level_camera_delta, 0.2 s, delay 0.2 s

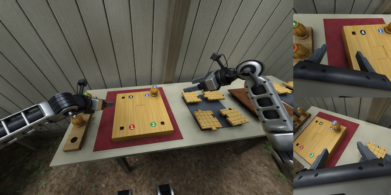R 219 290 397, -56 67 50, 67 1 74, 85. L -232 376 363, 15 69 70, 98 0 -21, 85. Base. Camera 1267, 0 68 73, 100 0 0

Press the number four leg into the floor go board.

L409501459499492500500 B500500500
